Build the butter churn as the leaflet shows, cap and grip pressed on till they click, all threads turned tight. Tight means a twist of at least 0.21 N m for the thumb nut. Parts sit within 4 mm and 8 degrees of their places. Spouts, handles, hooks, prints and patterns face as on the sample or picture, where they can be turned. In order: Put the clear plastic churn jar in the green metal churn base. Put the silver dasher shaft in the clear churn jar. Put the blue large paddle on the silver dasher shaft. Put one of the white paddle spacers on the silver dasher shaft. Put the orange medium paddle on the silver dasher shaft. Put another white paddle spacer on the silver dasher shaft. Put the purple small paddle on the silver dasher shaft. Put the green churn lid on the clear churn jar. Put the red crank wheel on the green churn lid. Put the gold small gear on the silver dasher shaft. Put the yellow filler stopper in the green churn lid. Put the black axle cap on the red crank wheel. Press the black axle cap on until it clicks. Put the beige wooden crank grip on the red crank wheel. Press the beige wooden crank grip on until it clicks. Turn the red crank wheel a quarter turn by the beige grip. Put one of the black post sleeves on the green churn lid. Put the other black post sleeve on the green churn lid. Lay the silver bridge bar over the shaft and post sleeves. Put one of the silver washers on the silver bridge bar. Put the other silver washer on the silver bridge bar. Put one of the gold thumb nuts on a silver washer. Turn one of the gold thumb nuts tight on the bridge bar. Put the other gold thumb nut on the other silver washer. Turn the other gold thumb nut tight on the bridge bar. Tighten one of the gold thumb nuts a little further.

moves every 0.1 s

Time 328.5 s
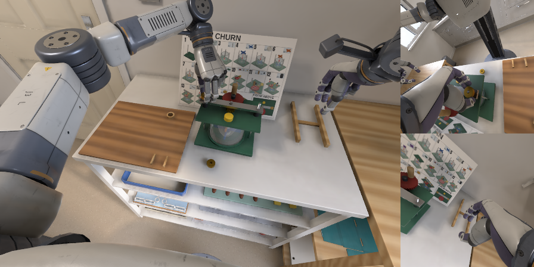C551 R580576342500600500528500596035t515522624i523572626m506572625r490541566l479539559e629518257 L505589366500600500461501592030t514475624i524430625m506431625r490457556l478458551e440546337 E512551

hold
L500500500500491500500
L499500500500470500500e468498496
L499500500500451500500
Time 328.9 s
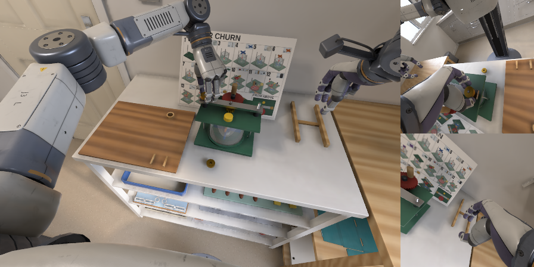C551 R580576342500600500528500596035t515522624i523572626m506572625r490541566l479539559e629518257 L505589366500600500447500585030t514476624i524430625m506431625r490457556l478458551e435545336 E512551

L498499500500441500500e439492485
L499499500501439500500t501500500r500501502l500501501
L500499499500439500500r500502504l500501504e451482480
L501499499500443499500t501501500m500499500r500501503l500501503e462472479
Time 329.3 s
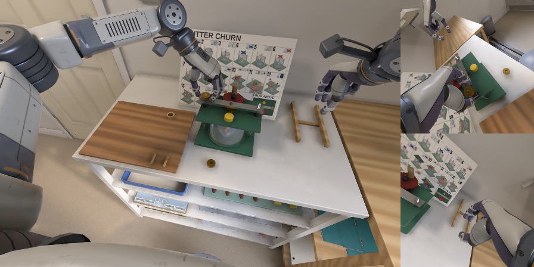C551 R580576342500600500528500596035t515522624i523572626m506572625r490541566l479539559e630518257 L504589367498600500402498520030t515476624i524430625m506431625r490458558l478459552e415541330 E512551

L501499499501450498500r500501506l501501505
L500499499501456499500l500500503
L500500499500459499500l500500503e497465488
L500500500500460499500r500500502l500500502
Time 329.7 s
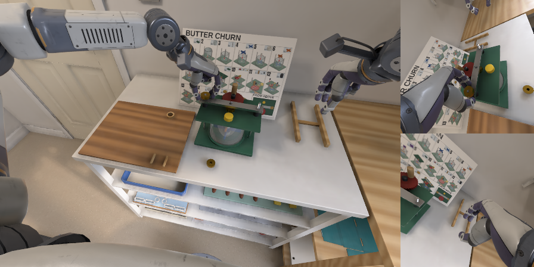C551 R580576342500600500528500596035t515522624i523572626m506572625r490541566l479539559e629517257 L504588366499600500407500464031t515476624i524430625m506430625r490459563l478460556e408528324 E512551

L501500500500460500500r500500502
L501500499500459500500e512488501
L501500500500454500500r500500502l501500501e514505509
L500500501500450500500
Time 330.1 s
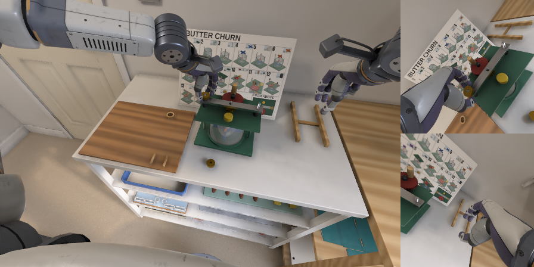C551 R580576342500600500528500596035t515522624i523572626m506572625r490541566l479539559e629518257 L504589366500600500446499416032t515476624i524430625m506430625r490459565l478460558e412522324 E512551

L501499501500444500500l500501501
L502499500500441500500l500501501
L502500500500439500500
L501500501500438501500t500496500i500503500m500503500e559494509
